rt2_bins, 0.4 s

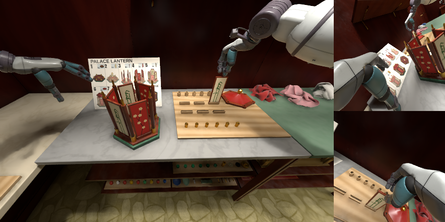R 856 -322 228, 8 0 -100, 100 0 8, 19, tips 21 39 153, 33 78 155, 10 78 155. L 725 395 206, 25 -24 -94, -66 66 -35, 119, tips 22 14 152, 30 -130 154, 6 -130 154. Base. Head -1 39. Camera 265 -2 434, 78 -2 -63, -2 -100 0

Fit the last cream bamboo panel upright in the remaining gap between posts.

0 128 128 99 128 128 128 215 128 128 128 128 128 128 128 128 128 128 128 128 128 128 128 0 128 128 128 128 128 128 128 128 128 128 128 128 128 128
